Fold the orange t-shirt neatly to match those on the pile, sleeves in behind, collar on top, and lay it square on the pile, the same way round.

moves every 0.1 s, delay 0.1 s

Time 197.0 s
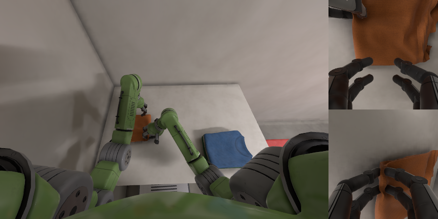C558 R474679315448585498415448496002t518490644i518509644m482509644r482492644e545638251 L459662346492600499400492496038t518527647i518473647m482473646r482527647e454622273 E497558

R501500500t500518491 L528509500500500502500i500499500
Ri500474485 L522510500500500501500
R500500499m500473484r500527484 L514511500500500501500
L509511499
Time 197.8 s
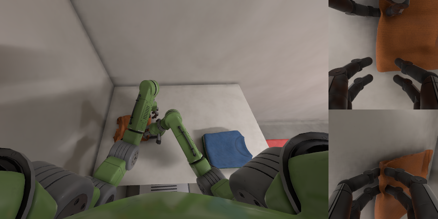C558 R474679315443582498418443497002t518490644i518508644m482509644r482492644e546639250 L473670346487599500401487496040t518528647i518472647m482473646r482528647e459626275 E497558

hold
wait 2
L499500499
R499500498
hold
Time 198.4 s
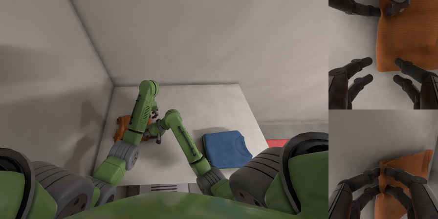C558 R474679315443582498418443497002t518490644i518508644m482509644r482492644e546639250 L473671346488599500401488496040t518528647i518472647m482473646r482528647e459627275 E497558

hold
hold
L501508498
L503516497
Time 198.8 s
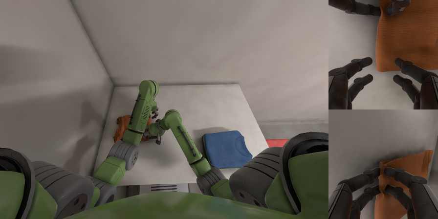C558 R473679315443582498418443497002t518490644i518508644m482509644r482492644e546639249 L473672346488599500401488496040t518528647i518472647m482473646r482528647e459627274 E497558

L504520496
L504518497
L502514497
L501508498
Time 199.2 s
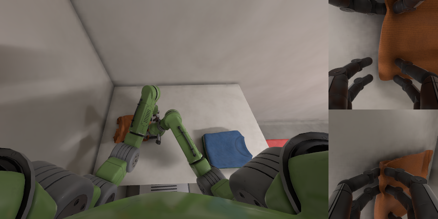C558 R473679315443582498418443497002t518490644i518508644m482509644r482492644e546639249 L474680345487599500401487496040t518528647i518472647m482473646r482528647e459631273 E497558

L500505499
L500505499
L500505499
L500505499t500498500i500503500m500502500r500497500
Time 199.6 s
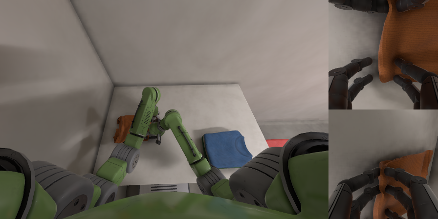C558 R473679315443582498418443497002t518490644i518508644m482509644r482492644e546639250 L475682345488599500401488496039t518528647i518472647m482473646r482528647e459631273 E497558

L498503499t500494499i500508498m500508498r500492498
L497503499t500488497i500518495m500517495r500482495
L496502499t500480493i500528489m500528489r500472489
L496502499t500477491i500529487m500529487r500470487
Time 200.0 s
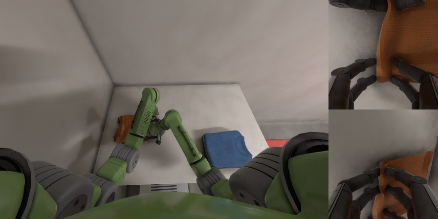C558 R473679315443582498418443496002t518490644i518508644m482509644r482492644e546639250 L474682345487599500401487496013t519517644i518488642m482488642r482513642e459632273 E497558

L497502499t500481493i500522490m500522491r500478490
L497501499i500517493r500481492
L496501498t500486495i500518492m500519492r500480491
L495502498t500485494i500520491m500520490r500479490
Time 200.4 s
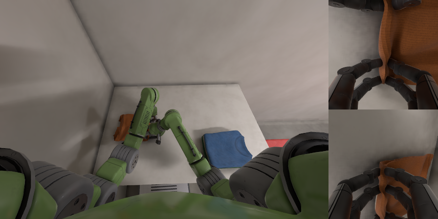C558 R473679315443582498418443496002t518490644i518508644m482509644r482492644e546639250 L472682345488599500401488496003t519511643i518492641m482492642r482509642e458632272 E497558

L495502499t500484493i500521490m500522489r500477489
L495503499i500522489r500477488
Lr500477489
Lt500485493i500521490m500521489r500479489
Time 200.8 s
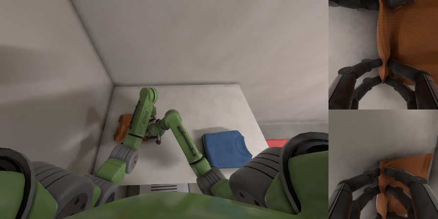C558 R473679315443582498418443496002t518490644i518508644m482509644r482492644e546639250 L471682346488599500401488496003t519510644i518492642m482491643r482509643e458632272 E497558

Lt500483492i500523488m500523488r500477487
Lm500524487r500476487
Li500524487
Lt500482491
hold
Lr500475486
Lm500525487
hold
hold
Li500525487
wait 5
R501500500 L501500498
R502500500500500499500 L503496498500500499500
R502499499500500498500 L504493499m500525486
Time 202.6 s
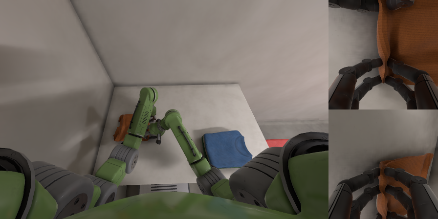C558 R474679315443582498418443497002t518490644i518508644m482509644r482492644e546639250 L472681345488599500401488496002t519511644i518492643m482492643r482509643e458632272 E497558

R503499499500500497500 L505491499500500498500r500474486
R507499499500500497500 L509493499
R512499499500500498500 L513496499500500499500
R517499500500500498500 L517498500500500498500t500481490i500525486r500474485
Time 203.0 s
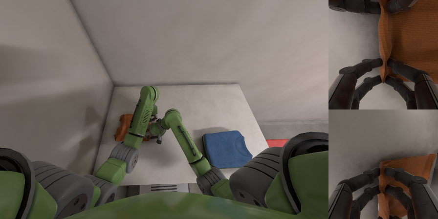C558 R477679315447585498416447497002t518490644i518508644m482509644r482491644e547638249 L476679345490599500401490496002t519511644i518492643m482492644r482509644e459631273 E497558

R520498501500500497500 L520499501
R522498500500500497500 L523498501500500497500
R524499500500500497500t500519490 L524498500500500497500
R525499500501500497500 L525497501500500497500
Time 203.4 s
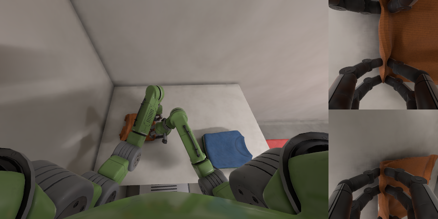C558 R486679315450586498414450497002t518490644i518508644m482509644r482491644e548638247 L485679346493600500400493496002t519511644i518492643m482492644r482509644e462630275 E497558

R525498500501500496500r500528484 L525498501500500497500
R525498501500500496500 L526498501
R524499501500500496500i500473485 L524498501501500497500
R522499501500500497500 L523498500
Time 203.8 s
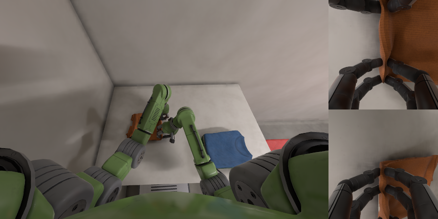C558 R496678316454589498412453497002t518490644i518508644m482509644r482492644e548637245 L494678346496600500400496496002t519511644i518492643m482492644r482509644e465629277 E497558

R521498500500500497500 L521498500500500497500
R518499499500500497500m500472484 L518498500
R514499499500500497500 L514498500500500498500
R508499500 L508499499
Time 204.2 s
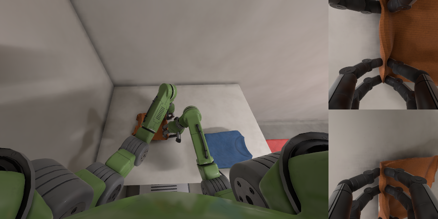C558 R504678316457590499410457496002t518490645i518508644m482509644r482491644e548636243 L503678347499600500400499496002t519510644i518492643m482492644r482509644e469628280 E497558

hold
R500500499
hold
hold
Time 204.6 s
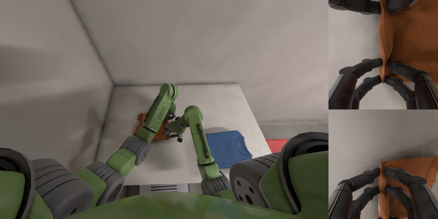C558 R505678316458591498409458497002t518490645i518508644m482509644r482491644e548636244 L504678347500600500400500496002t519510644i518492643m482492644r482509644e469628280 E497558

hold
R502489500501500498500 L502489501501500498500
R504479501502500496500 L504479502501500496500
R504474502502500495500 L505473502500500495500
R504474502502500494500 L505474502500500495500
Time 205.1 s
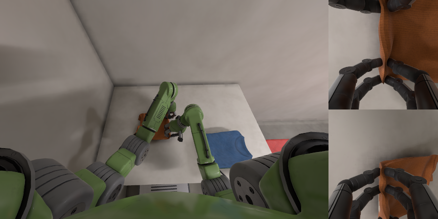C558 R506674317460592500408460496002t518490645i518508644m482509644r482491644e548635244 L505674347503600501400503496002t519510644i518492643m482492644r482509644e469627280 E497558

R505474502502500494500 L505474502500500495500
R505474502502500495500 L505474502500500495500
R505474502502500495500 L505473502500500495500
R504474502502500495500 L505474502500500495500m500526485
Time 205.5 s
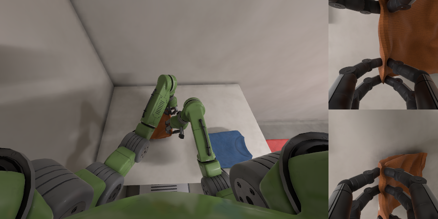C558 R509662318468595503405468495002t518490645i518508644m482508644r482491644e548629247 L508661349511599501401511496002t519510644i518492643m482492644r482509644e469623283 E497558

R503476502502500495500 L504477502500500496500
R502478503503500496500 L502478503500500496500
R502476503504500495500e499482503 L502476504500500495500e500495504
R503472504504501495500 L502473504500501495500
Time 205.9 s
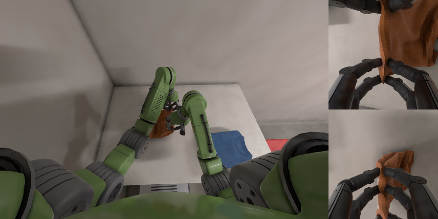C558 R511652320475596507403475494002t518490645i518508644m482508644r482491645e547624249 L510652350517599501402517496002t519510644i518492643m482492644r482509644e469620286 E497558

R503469504505501495500 L503469505500501495500
R503469504506501494500 L503468505500500494500
R503468504506501494500 L503468505500500494500r500474485
R503470504505500495500 L503469505500500494500
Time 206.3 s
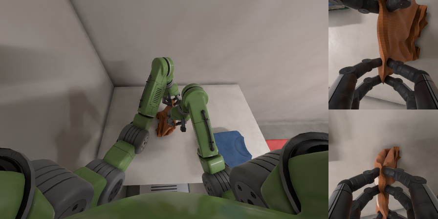C558 R512640322483597515402483494002t518490645i518507644m482508644r482491645e546617251 L511640353525597501403525496002t519510644i518492643m482492644r482509644e469614290 E497558

R502474504504500495500 L502474504500500495500
R501480503504501496500r500529483 L502478503500500496500
R500488501e498498505 L501487501
hold
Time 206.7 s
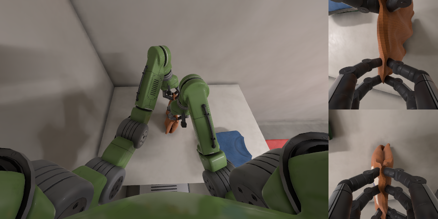C558 R514630324489597521401490494002t518490645i518507644m482508644r482491645e545612252 L513630355531595501405531496002t519510644i518492643m482492644r482509644e469608292 E497558

R500499499 Le496485491
Le496485491
Le496485491
Le496485491
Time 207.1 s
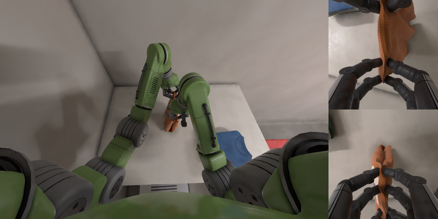C558 R514630324489597521401490494002t518490645i518507644m482508644r482491645e545613253 L513629355531595501405531496002t519510644i518492643m482492644r482508644e469608292 E497558

hold
hold
hold
hold
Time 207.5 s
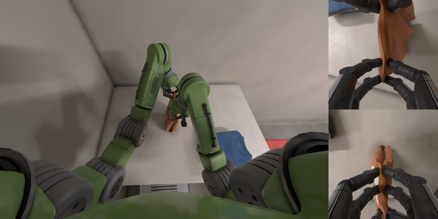C558 R514630324489597521401490494002t518490645i518507644m482508644r482491645e545613253 L513629355531595501405531496002t519510644i518492643m482492644r482508644e469608292 E497558

hold
R500497499 L499497499
R500492499e500492501 L499492499e500492500
R499484499e500485501 L499484499e500485500
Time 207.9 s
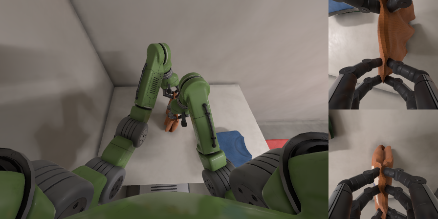C558 R514629324488597521401489494002t518490645i518507644m482508644r482491645e545611252 L512629355531595501405531496002t519510644i518492643m482492644r482508644e469607292 E497558

R499477499e499478501 L500476499e500478500
R499472498e499475502 L500471498e500474501
R500472498e500475501 L500472498e500474501
R500475499e500477501 L499475499e500477501
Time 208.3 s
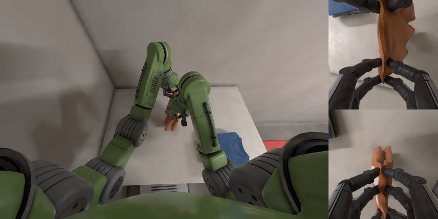C558 R514628324488597521401489494002t518490645i518507644m482508644r482491645e545610253 L513628355531595501405531496002t519510644i518492643m482492644r482508644e469605292 E497558

R500477499e500478501 L499477499e500478501
R500478499e500478501 L499477499e500479501
R499478499e500478501 L499478499e500479500
R499478499e500478501 L500478499e500480501
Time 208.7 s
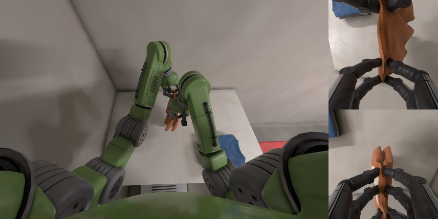C558 R514628324488597521401489494002t518490645i518507644m482508644r482491645e545610253 L513628355531595501405531496002t519510644i518492643m482492644r482508644e469605292 E497558

R500481499e500481500 L500481499e500482500
R500488499e500487500 L500488498e499487499
Re500496501 Le500496500
Re500499501 L499498499e499499500
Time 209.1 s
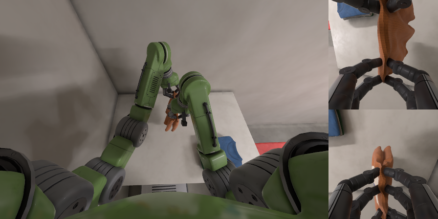C558 R514629324489597521401489494002t518490645i518507644m482508644r482491645e545612253 L513629355531595501405531496002t519510644i518492643m482492644r482509644e469607292 E497558

Le500500501
Re500499500 Le499499500
hold
hold
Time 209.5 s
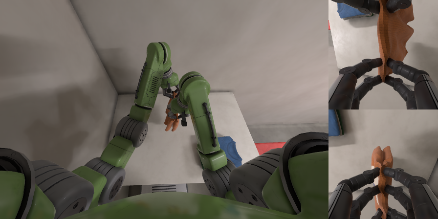C558 R514629324488597521401489494002t518490645i518507644m482508644r482491645e545612252 L512629355531595501405531496002t519510644i518492643m482492644r482509644e469607291 E497558

hold
hold
hold
hold
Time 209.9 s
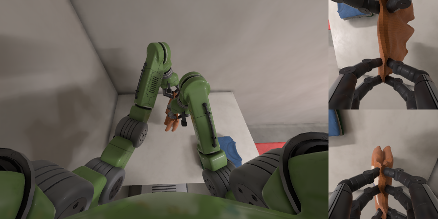C558 R514629324488597521401489494002t518490645i518507644m482508644r482491645e545612252 L512629355531595501405531496002t519510644i518492643m482492644r482509644e469607292 E497558

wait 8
B500499499
B495494494
R500499498 B487484484
B478474472
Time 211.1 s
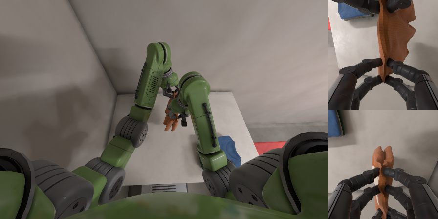C558 R515629323489597520401490494002t518490645i518507644m482508644r482491645e548611250 L513629354531595501405531496002t519510644i518492643m482493644r482509644e471607290 E497558

B471465462
B464458455
B459453450
B457451447
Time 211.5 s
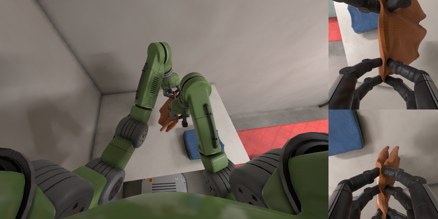C558 R514629323488597521401489494002t518490645i518507644m482508644r482491645e545611251 L513628354531595501405531496002t519510644i518492643m482493644r482509644e469607290 E497558

B458451447
B461454450
B465460456
B471467464
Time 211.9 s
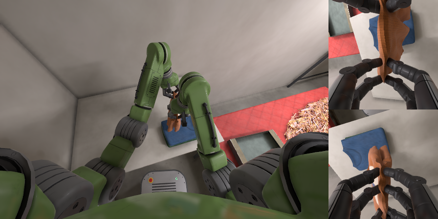C558 R513629324488597521401489494002t518490645i518507644m482508644r482491645e544611253 L512629355530595501405530496002t519510644i518492643m482493644r482509644e467607292 E497558

B479476474
B489486485
hold
Ri500474485 L495501503500500499500
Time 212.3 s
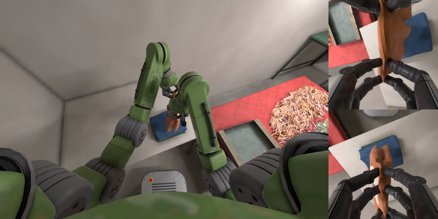C558 R512629325488597521401489494002t518489645i518507644m482508644r482491645e542612255 L511628356530595501405530496002t519510644i518492643m482493644r482509644e466607294 E497558

hold
hold
hold
hold
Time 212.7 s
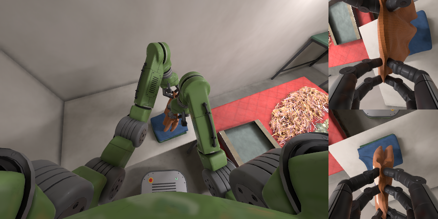C558 R514629324489597520401490494002t518489645i518507644m482508644r482491645e546611251 L513629354531595501405531496002t519510644i518492643m482493644r482509644e470607291 E497558

hold
hold
hold
hold
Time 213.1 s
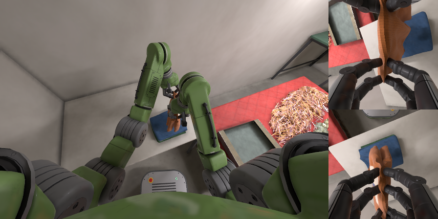C558 R514629324488597521401489494002t518489645i518507644m482508644r482491645e545612253 L512629355531595501405531496002t519510644i518492643m482493644r482509644e468607292 E497558

hold
hold
hold
hold
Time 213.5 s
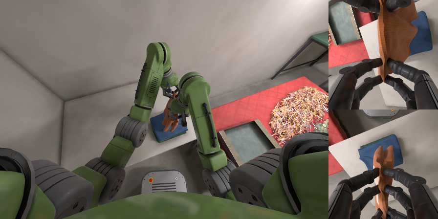C558 R514629324489597521401490494002t518489645i518507644m482508644r482491645e545611252 L513629355531595501405531496002t519510644i518492643m482493644r482509644e469607291 E497558

hold
hold
hold
hold
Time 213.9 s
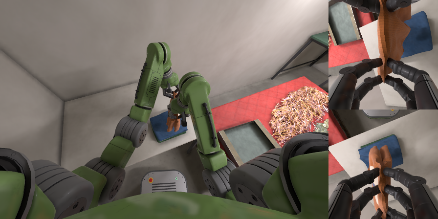C558 R514629324489597521401490494002t518489645i518507644m482508644r482491645e545611252 L512629355531595501405531496002t519510644i518492643m482493644r482509644e469607292 E497558

hold
hold
hold
hold
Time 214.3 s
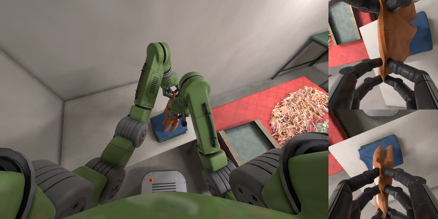C558 R514629324488597521401490494002t518489645i518507644m482508644r482491645e545611252 L512629355531595501405531496002t519510644i518492643m482493644r482509644e469607292 E497558

hold
hold
hold
hold
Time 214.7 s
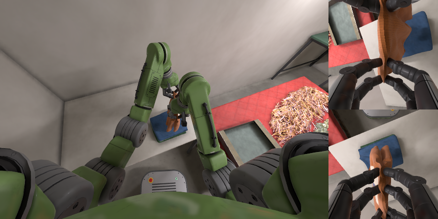C558 R514629324489597521401490494002t518489645i518507644m482508644r482491645e545611252 L512629355531595501405531496002t519510644i518492643m482493644r482509644e469607292 E497558

hold
hold
hold
hold
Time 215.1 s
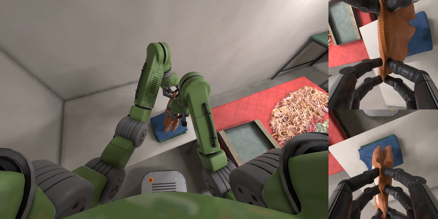C558 R514629324488597521401490494002t518489645i518507644m482508644r482491645e545611252 L512629355531595501405531496002t519510644i518492643m482493644r482509644e469607292 E497558

hold
hold
R501500499 L500499499
R506500503500498500500 L504500502500498500500
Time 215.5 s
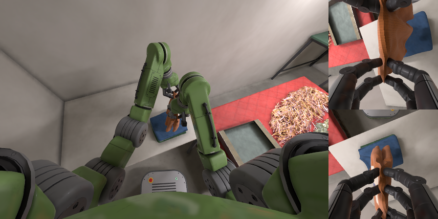C558 R514629324489597521401490494002t518489645i518507644m482508644r482491645e545612252 L513629355531595501405531496002t519510644i518492643m482493644r482509644e469607292 E497558

R512501507500496500500 L509500505500496500500
R518501510500495500500 L513501509500495500500
R522502512500495499500 L515501511500495500500
R525502514500494499500 L517502512501494500500
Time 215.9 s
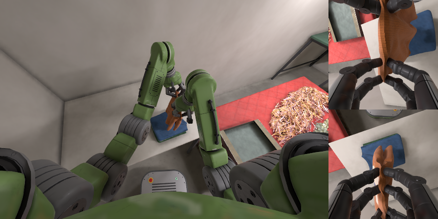C558 R521630328487597519401490487002t518489645i518507644m482508644r482491645e545612254 L518629359530595503405531490002t519510644i518492643m482493643r482509644e472608295 E497558

R526502515500493499500 L518501512501493500500
R527502516500492499500 L519501513501492499500
R528502516500492499500 L520501514501492499500
R528502517500492499500 L520502514500492499500
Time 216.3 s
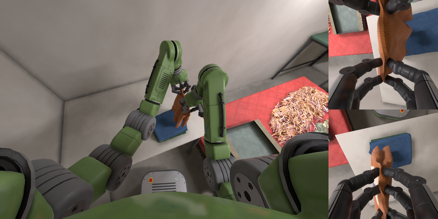C558 R532631335486598517403490476002t518489645i518507644m482508644r482491645e546611259 L526631365530595506407531480002t519510644i518492643m482493643r482509644e477607300 E497558

R528502517500493499500 L520502514500491500500
R528501516499493499500 L519502513501492500500r500473484
R527500515499493499500 L519502513501492499500
R525499513500493498500 L517502512501493499500
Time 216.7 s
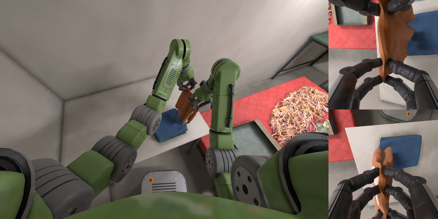C558 R544632343485598513406490466002t518489645i518507644m482508644r482491645e549608267 L534632371529595509410530469002t519510644i518492643m482493644r482509644e482603303 E497558

R522500512500494498500 L515501511501493500500
R518500510500495499500 L512500509501494500500
R514502508500496499500 L510501507501495499500
R507508504500497499500 L504508503
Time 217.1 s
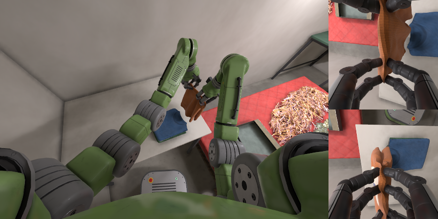C558 R552633347485598512409491460002t518490645i518507644m482508644r482491645e551606271 L540633375528595512413530462002t519510644i518492643m482493644r482509644e485600305 E497558

R500514500499499499500 L498515499
R493515496 L493516496
R489512494499500499500 L489512494
R488510494 L487510494
